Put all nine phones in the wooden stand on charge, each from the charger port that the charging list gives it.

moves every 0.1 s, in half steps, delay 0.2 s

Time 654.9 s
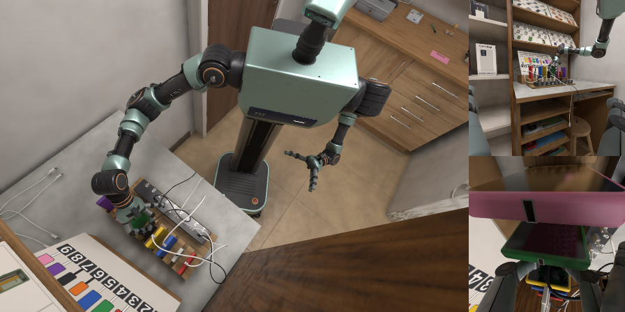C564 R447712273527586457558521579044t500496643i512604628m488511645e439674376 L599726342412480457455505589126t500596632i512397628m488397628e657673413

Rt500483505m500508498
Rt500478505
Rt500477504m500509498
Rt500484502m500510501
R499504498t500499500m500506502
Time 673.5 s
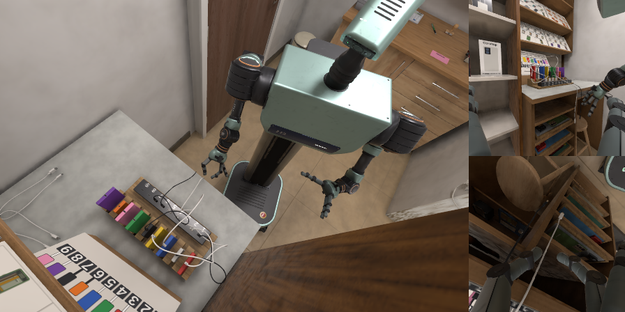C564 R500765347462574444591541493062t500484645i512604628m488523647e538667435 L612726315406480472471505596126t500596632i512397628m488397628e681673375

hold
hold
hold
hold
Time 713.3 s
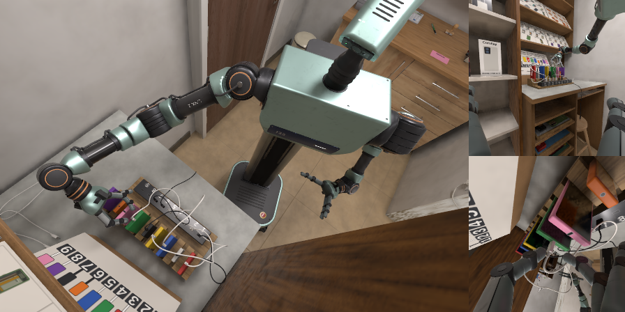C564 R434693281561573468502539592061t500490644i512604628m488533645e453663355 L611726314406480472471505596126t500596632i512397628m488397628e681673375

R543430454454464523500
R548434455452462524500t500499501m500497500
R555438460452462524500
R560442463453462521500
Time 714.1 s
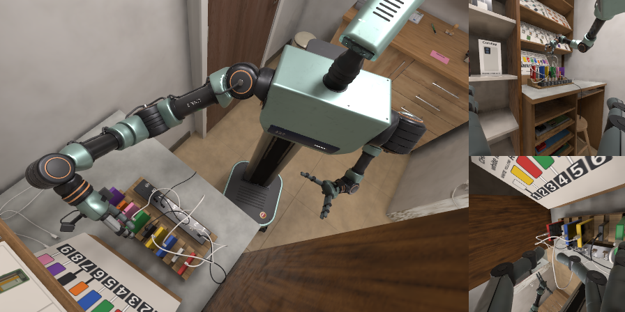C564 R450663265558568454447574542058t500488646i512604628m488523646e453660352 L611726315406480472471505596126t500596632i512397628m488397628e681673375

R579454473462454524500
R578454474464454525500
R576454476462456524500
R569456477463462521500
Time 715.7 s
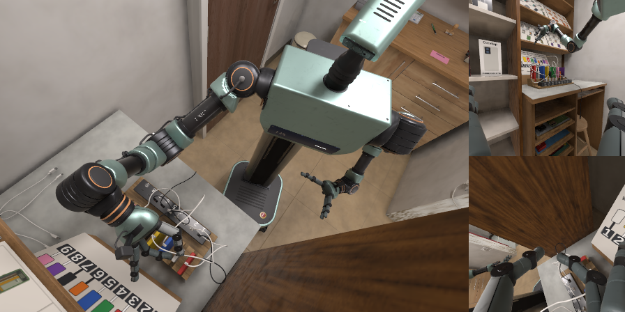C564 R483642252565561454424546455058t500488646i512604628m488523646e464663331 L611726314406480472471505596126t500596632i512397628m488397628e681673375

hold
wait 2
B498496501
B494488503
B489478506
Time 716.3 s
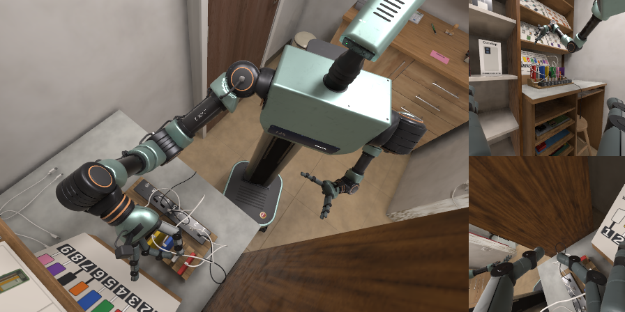C564 R483642252565561454424546455058t500488646i512604628m488523646e464663331 L611726314406480472471505596126t500596632i512397628m488397628e681673375

B484469508
B480462510
B477455512
B475450513
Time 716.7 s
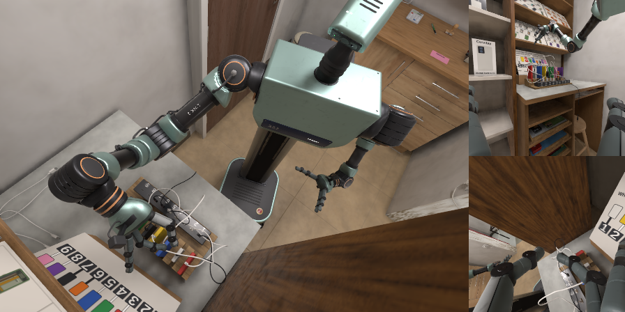C564 R477642258565561456425546453058t500488646i512604628m488523646e457663336 L604726323407480471469504595126t500596632i512397628m488397628e674673384

B472444515
B471443515
B470440516
B470439516
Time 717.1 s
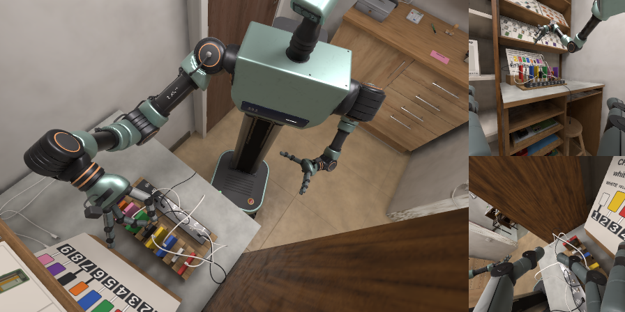C564 R464642272567561458427546450058t500488646i512604628m488523646e442663348 L588726342408480467465505594126t500596632i512397628m488397628e656673404

B470440516
B471443515
B473447514
B475450514
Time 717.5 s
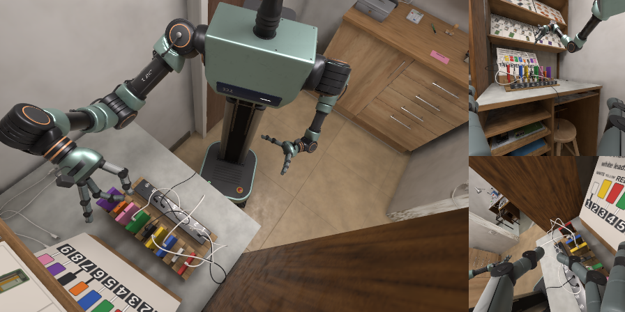C564 R449642286569561461429546447058t500488646i512604628m488523646e422663362 L570726361409480463461505592126t500596632i512397628m488397628e633673428

B478456512
B481463510
B485471508
B489479506
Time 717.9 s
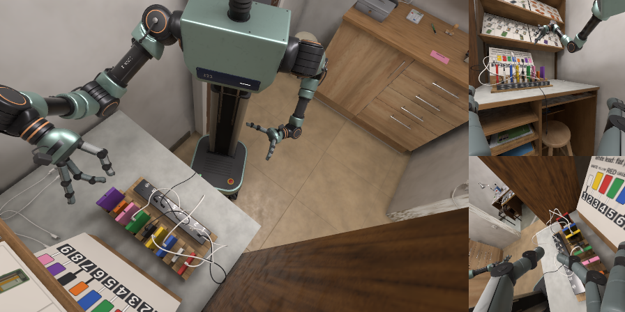C564 R433642299571561464432546444058t500488646i512604628m488523646e405663372 L551726379411480459457505590126t500596632i512397628m488397628e613673447

B494488503
hold
hold
hold
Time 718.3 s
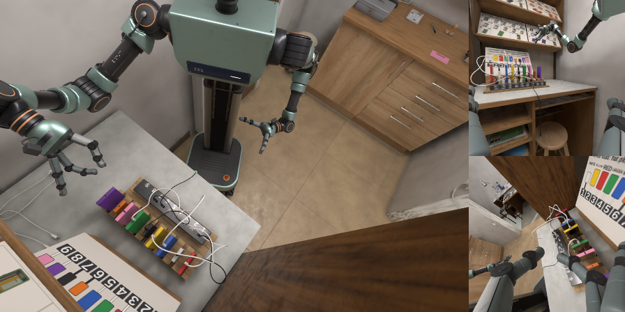C564 R428642303571561465432546443058t500488646i512604628m488523646e397663377 L545726385412480457456505589126t500596632i512397628m488397628e604673456

hold
hold
R481514503491492510500
R466532497481484521500
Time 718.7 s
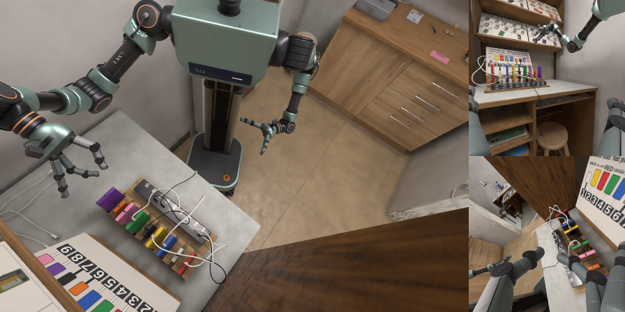C564 R429642302571561465432546443058t500488646i512604628m488523646e397663377 L546726384412480457456505590126t500596632i512397628m488397628e604673456

R452552493474476532500
R438568494469468541500
R431574498470464543500
R429574502472460544500
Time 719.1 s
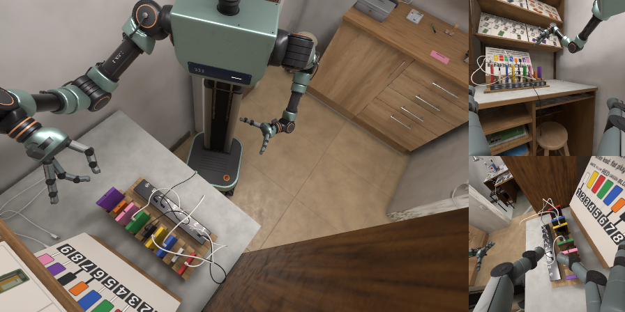C564 R420651301564569465435524428058t500488646i512604628m488523646e396664378 L545726384412480457456505590126t500596632i512397628m488397628e604673456

R430574506475456545500
R430576509477454545500
R431576513482454541500
R430576516484452540500
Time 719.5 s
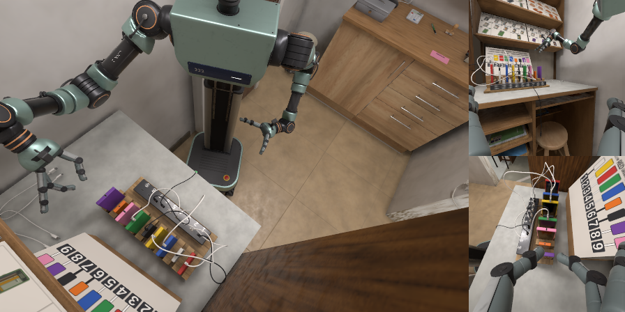C564 R404669301550581468459490409058t500488646i512604628m488523646e394665383 L545726384412480457456505590126t500596632i512397628m488397628e604673456

R430578519486448540500
R431574521489448537500
R431574523493448535500
R431572526495446535500
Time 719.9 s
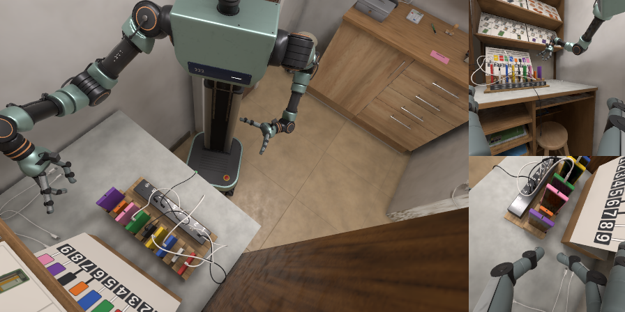C564 R388686305536590475500473404058t500488646i512604628m488523646e393667386 L545726384412480457456505590126t500596632i512397628m488397628e604673456

R429570530498444535500
R427568534500440534500
R425562539503440532500
R422558541507438530500
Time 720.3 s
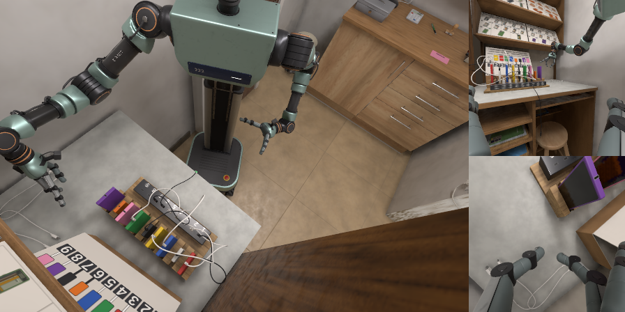C564 R372703311521597484545476414058t500488646i512604628m488523646e392669389 L545726384412480457456505590126t500596632i512397628m488397628e604673456

R425550544510438528500
R426546546513436525500
R426544549516436523500
R426544551518436519500
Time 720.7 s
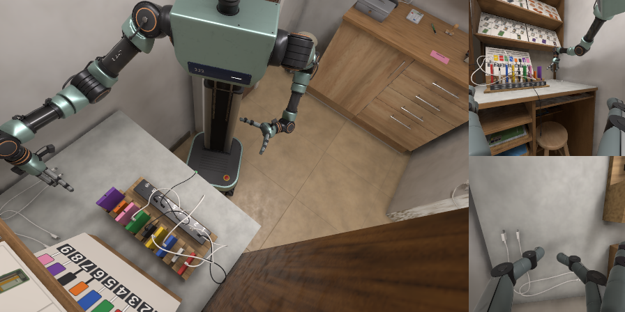C564 R355716320505600496583494444058t500488646i512604628m488523646e391669391 L545726384412480457456505590126t500596632i512397628m488397628e604673456

R431548552521438516500
R439550548521444513500
R462546532515464508500
R483538520507480505500
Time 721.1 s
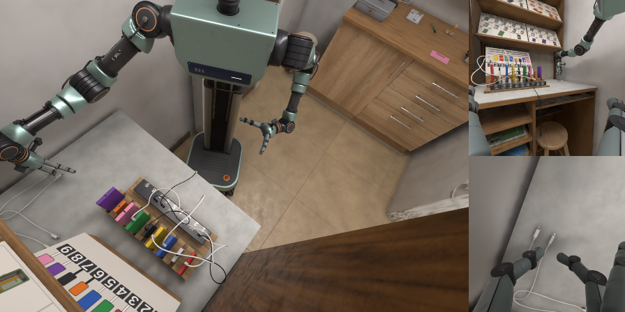C564 R338727332491599510599511488058t500488646i512604628m488523646e391668390 L545726385412480457456505590126t500596632i512397628m488397628e604673456

R496520508
R501506504
hold
hold
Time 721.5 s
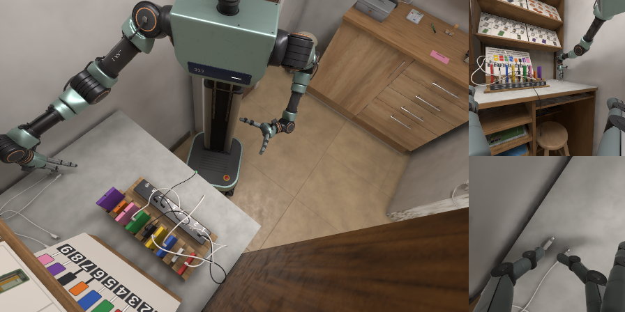C564 R334734335486598513599513502058t500488646i512604628m488523646e392668390 L545726384412480457456505590126t500596632i512397628m488397628e604673456

hold
hold
R502498499
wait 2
R501496502
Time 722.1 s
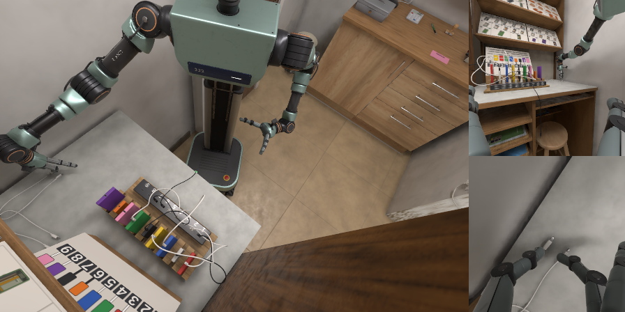C564 R334734335486598513599514502058t500488646i512604628m488523646e392668389 L545726384412480457456505590126t500596632i512397628m488397628e604673456

hold
hold
Rm500497500
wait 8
R497512505497498500500
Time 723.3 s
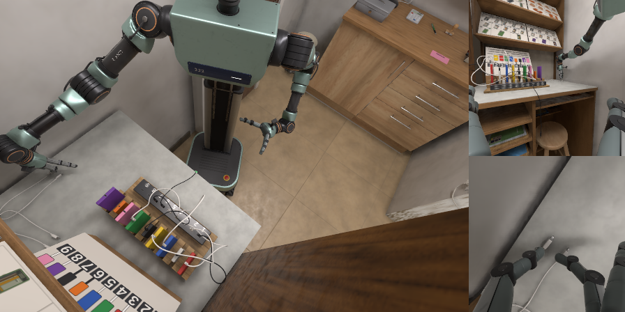C564 R334733335486598513599514502057t500488646i512604628m488520646e392668389 L545726384412480457456505590126t500596632i512397628m488397628e604673456

R495526509494498499500
R495530509494500499500
R495526507496500498500
R498522504
R501520502
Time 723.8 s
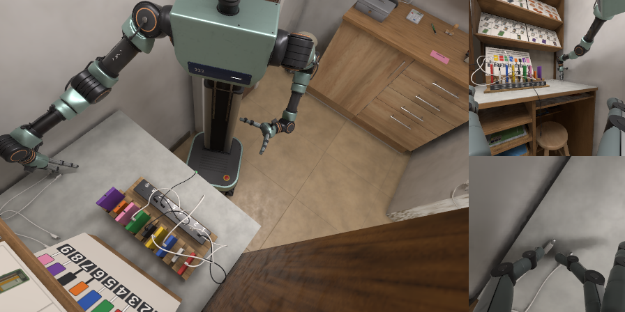C564 R333738336487599511599513502057t500488646i512604628m488520646e391669390 L545726384412480457456505590126t500596632i512397628m488397628e604673456

R504514499
R504508499
R503506500m500501501
Rm500502503
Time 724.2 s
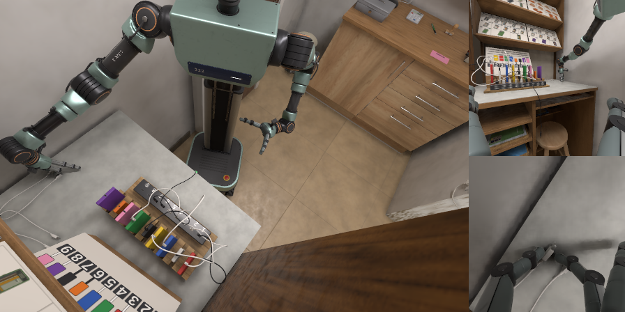C564 R333743336488599510599512502056t500488646i512604628m488519646e392669389 L545726384412480457456505590126t500596632i512397628m488397628e604673456

Rm500504504
R500504500m500505504
Rm500508503
Rm500494502
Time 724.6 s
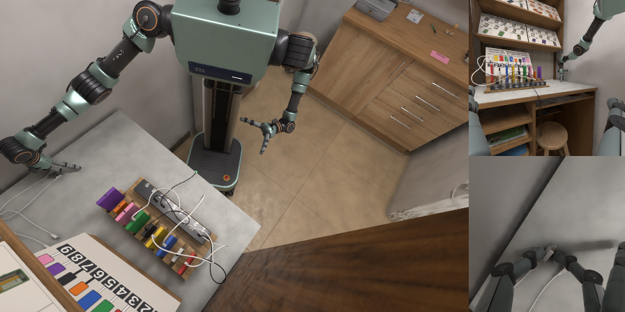C564 R333743336487599509599512502056t500488646i512604628m488517646e392669389 L546726385412480458456505590126t500596632i512397628m488397628e604673456

Rm500486497
hold
R498508501501500502500m500490497
R498502501m500493498
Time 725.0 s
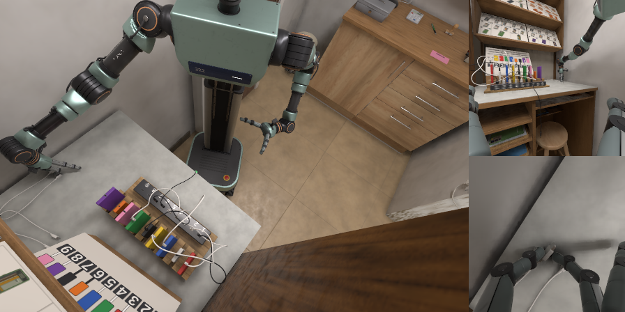C564 R334743336488599509599512502053t500488646i512604628m488513648e392669389 L546726385412480457456505590126t500596632i512397628m488397628e604673456

Rt500502499m500493498
Rt500503498m500491497
Rt500506496m500491497
Rt500510494m500490496
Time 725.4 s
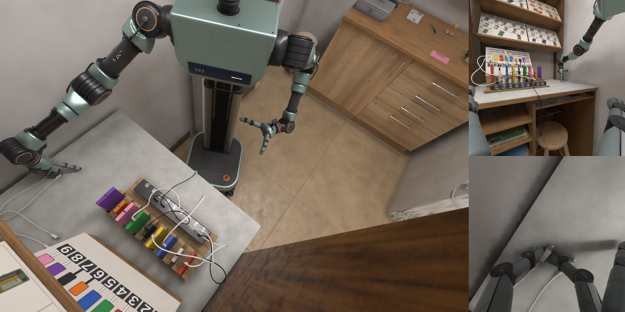C564 R333744336487599509599513502051t500486646i512604628m488505645e393669388 L545726385412480457456505590126t500596632i512397628m488397628e604673456

Rt500513493m500490496
Rt500515492m500489496
Rt500517492
Rt500518492
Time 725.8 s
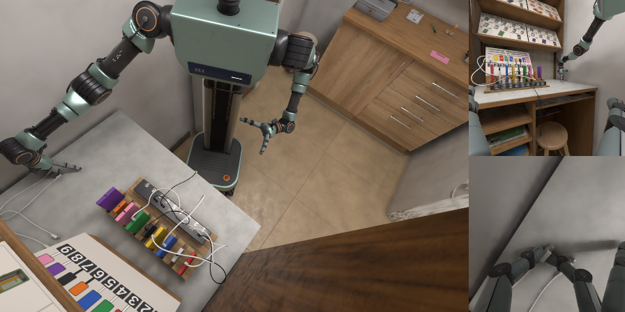C564 R333744336487599509599513502049t500487644i512604628m488504645e393669388 L545726385412480457456505590126t500596632i512397628m488397628e604673456

Rt500499502m500494495
Rt500500502m500490494
Rt500502501
Rt500507497m500491495
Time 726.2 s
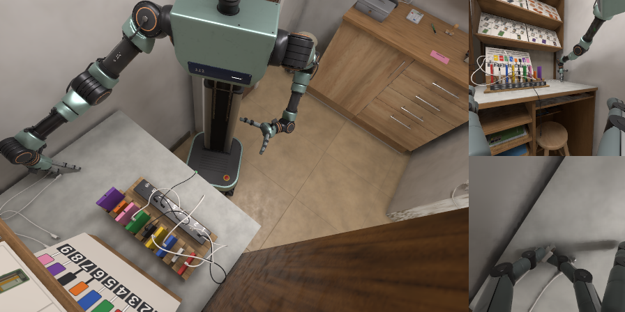C564 R333743336487599509599513502048t500489645i512604628m488505646e392669388 L545726385412480457456505590126t500596632i512397628m488397628e604673456

Rt500511495
hold
Rt500510494m500491494
hold
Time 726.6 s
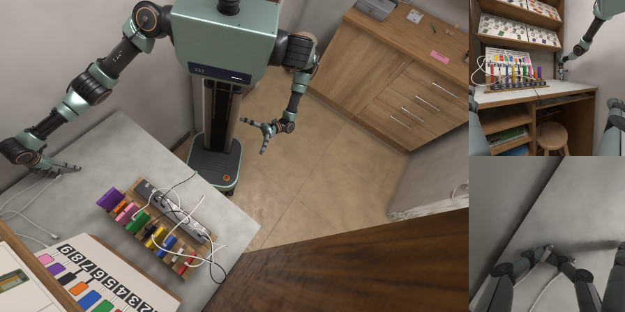C564 R333744336487599510599513502050t500487646i512604628m488504644e393669388 L545726385412480457456505590126t500596632i512397628m488397628e604673456

hold
hold
hold
R504478499497510500500
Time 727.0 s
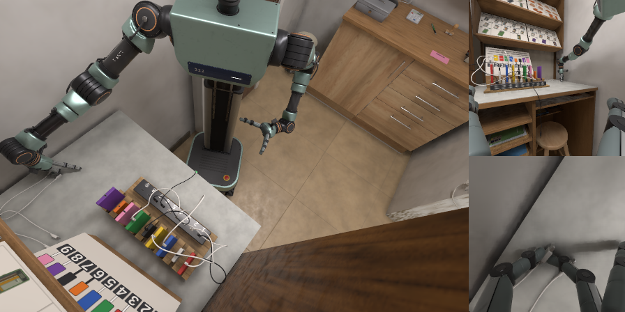C564 R333744336487599510599513502048t500489644i512604628m488505643e393669388 L545726384412480457456505590126t500596632i512397628m488397628e604673456

R509462495496524501500
R512464493491540502500
R521478491488554502500
R524486488488560502500
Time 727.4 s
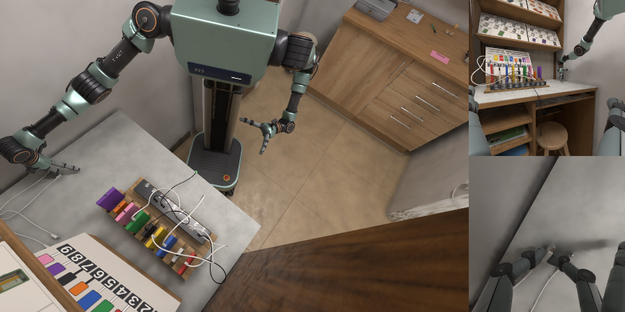C564 R334740335488599509599513494048t500489643i512604628m488506643e392669390 L545726384412480457456505590126t500596632i512397628m488397628e604673456

R524494488490562500500
R522498489492560499500
R522498489490562500500
R522500489490560500500
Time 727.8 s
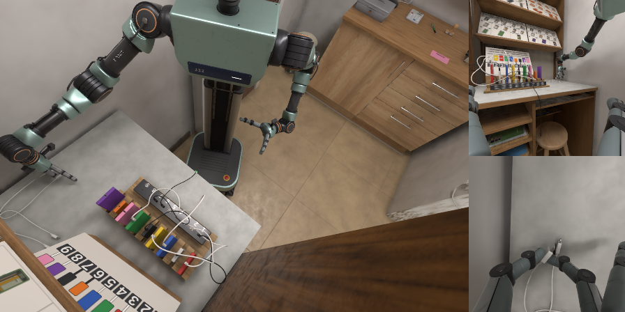C564 R338737333489599506587512452048t500489643i512604628m488506643e392671392 L545726385412480457456505590126t500596632i512397628m488397628e604673456

R524502491490560498500
R524502491490562498500
R521500491492562499500
R521500491493560498500
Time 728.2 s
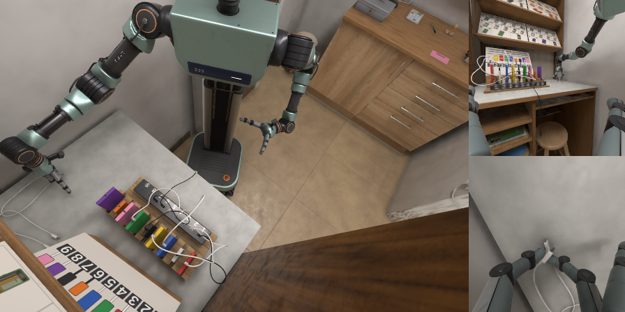C564 R343738330492600503556507418048t500489643i512604628m488506643e393673393 L545726384412480457456505590126t500596632i512397628m488397628e604673456

R524500491492562496500
R522500492492562496500
R522500492492562496500
R521498491493562495500
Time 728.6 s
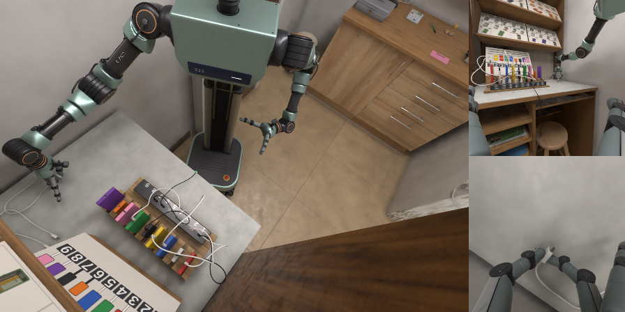C564 R348738327494600501513501401048t500489643i512604628m488506643e394674394 L545726384412480457456505590126t500596632i512397628m488397628e604673456

R521498491495560497500
R521498491495560497500
R522498492493562495500
R522496492495562494500
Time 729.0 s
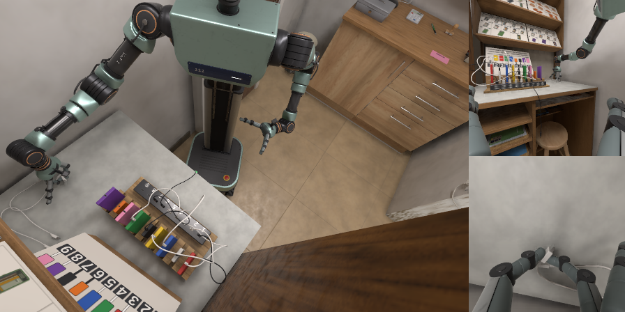C564 R352738325497600498467497406048t500489643i512604628m488506643e395676394 L545726385412480457456505590126t500596632i512397628m488397628e604673456

R520496493495560494500
R521496491495560494500
R522496489494562492500
R524496491495562491500
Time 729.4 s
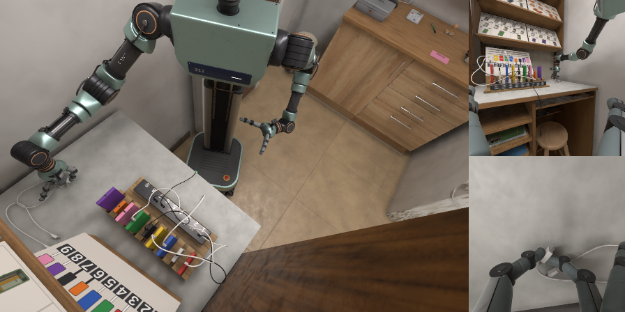C564 R357738323499600495428496430048t500489643i512604628m488506643e396677395 L545726384412480457456505590126t500596632i512397628m488397628e604673456

R525496492495562491500
R525496492497562490500
R524496491497560490500
R524496491498560491500
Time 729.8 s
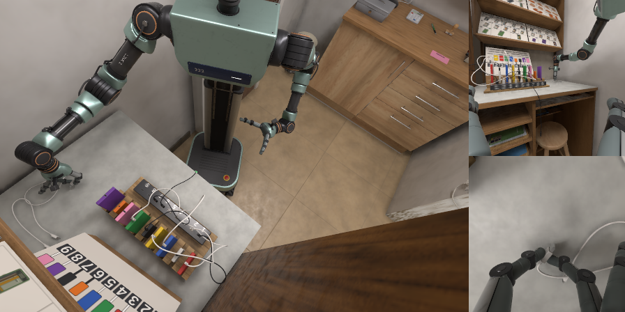C564 R361738320501600491404499471048t500489643i512604628m488506643e397679396 L545726384412480457456505590126t500596632i512397628m488397628e604673456

R524500491500560490500
R524504491498560488500
R522510492498556488500
R517522496500542490500
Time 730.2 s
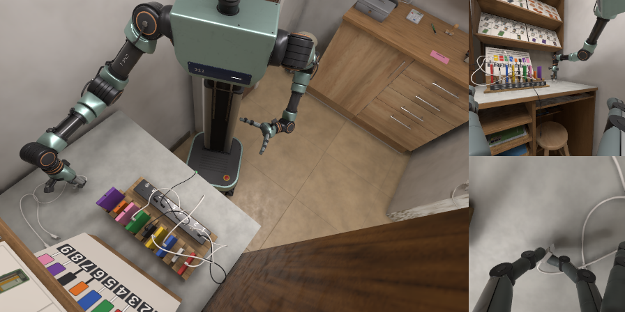C564 R367738318504599488402506516048t500490643i512604628m488506644e398680397 L545726384412480457456505590126t500596632i512397628m488397628e604673456

R510530500499526496500
R506520501499512498500
hold
R501498502
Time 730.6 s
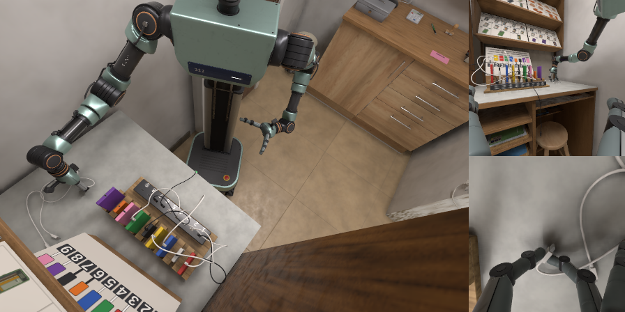C564 R370743316506599486412512546048t500490643i512604628m488506643e400682397 L545726384412480457456505590126t500596632i512397628m488397628e604673456

R501498502500500500500
Rt500499502m500503502
Rt500501501m500504503
Rt500504500m500505503
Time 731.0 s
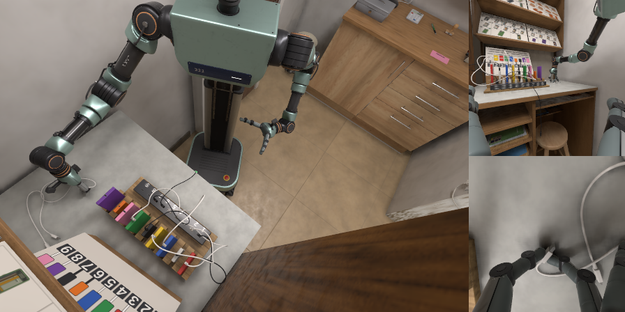C564 R370744316506599485413513547048t500490643i512604628m488506643e401682397 L545726385412480457456505590126t500596632i512397628m488397628e604673456

Rt500507497m500505503
Rt500508495m500504502
Rt500506495m500503501
Rt500504495m500501500
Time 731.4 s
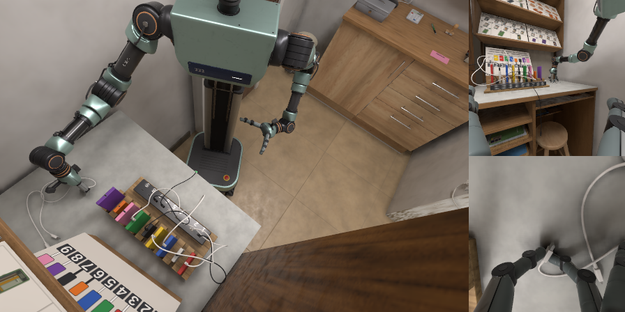C564 R371743316506599485413513547048t500491644i512604628m488509646e401682397 L546726385412480457456505590126t500596632i512397628m488397628e604673456

Rm500498499
Rt500501499m500496498
Rt500501501m500494498
Rt500501502m500492497
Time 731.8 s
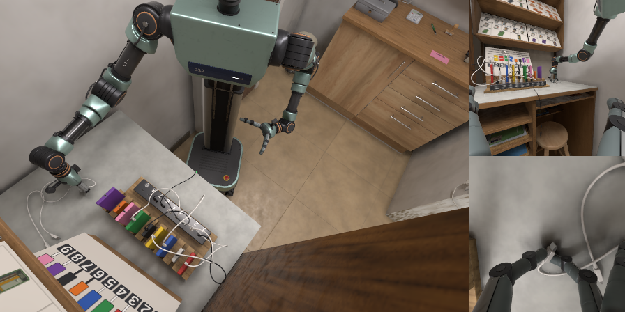C564 R370743316507599485413513547048t500492641i512604628m488510645e401682397 L545726385412480457456505590126t500596632i512397628m488397628e604673456

Rt500502502m500491497
Rt500504501m500491497
Rt500506499m500492498
hold
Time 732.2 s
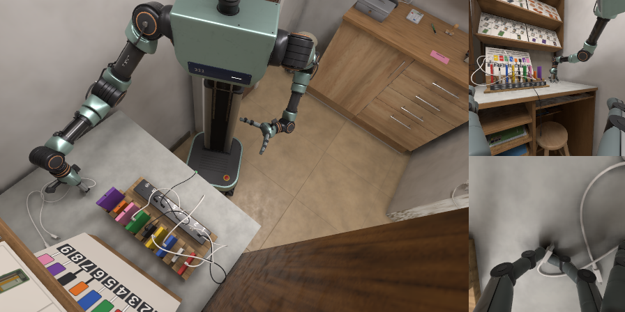C564 R370744316506599486413513547049t500489644i512604628m488507644e401682397 L545726384412480457456505590126t500596632i512397628m488397628e604673456

R501500502500500503500
R503500503494502515500
R505500503487504529500t500498499m500501499
R507500505481506539500t500499497m500503499
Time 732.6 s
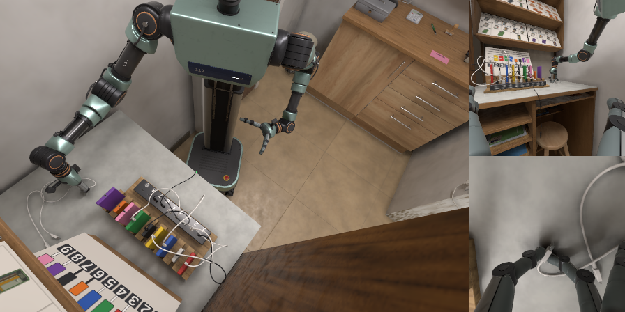C564 R370743316504599485413511547048t500489646i512604628m488506645e401682397 L545726385412480457456505590126t500596632i512397628m488397628e604673456

R508500506477506548500t500499497m500504499
R509500505475506552500t500502496m500504500
R511500504475508552500t500506496m500503502
R508500504477508550500t500508497m500501503
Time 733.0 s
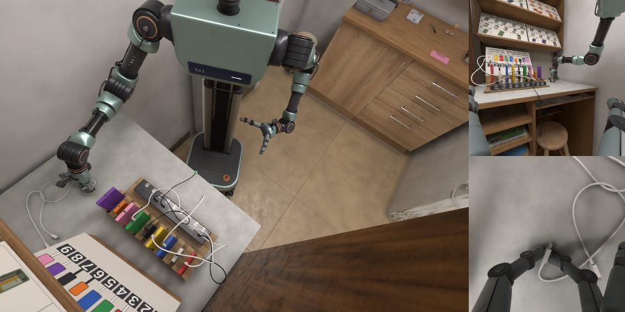C564 R371743317478594474414494550051t500488644i512604628m488508644e405689408 L545726385412480457456505590126t500596632i512397628m488397628e604673456

R508500504477506550500t500509499m500497503
R508500504480506545500t500508501m500493502
R505500503484504534500t500505503m500489499
R504500502491502520500t500500503m500485494
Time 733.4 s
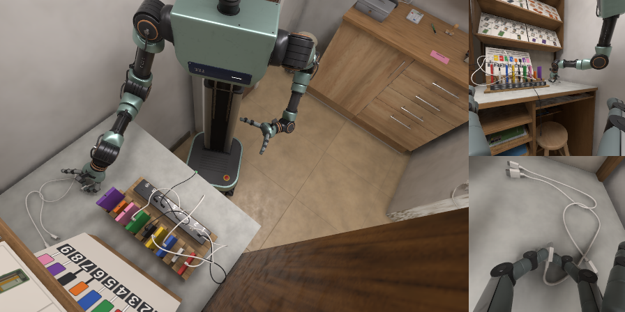C564 R372743317441571461424470558046t500494641i512604628m488512647e419698418 L546726385412480457456505590126t500596632i512397628m488397628e604673456

Rt500497501m500488494
Rt500494499m500492495
Rt500491499m500496496
Rt500492498m500499497
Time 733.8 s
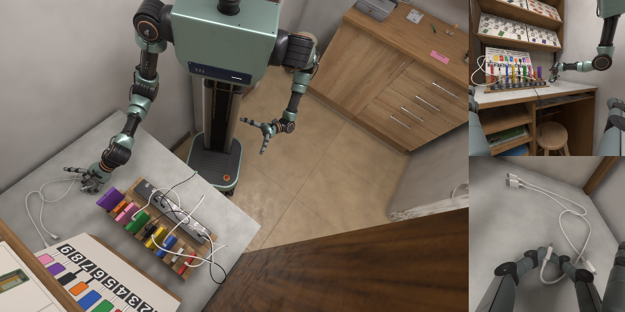C564 R372743317433561458430464561048t500491646i512604628m488508647e426701420 L545726385412480457456505590126t500596632i512397628m488397628e604673456

Rt500497497m500502498
Rt500503498m500502498
Rt500504501m500501500
Rt500503503m500500501
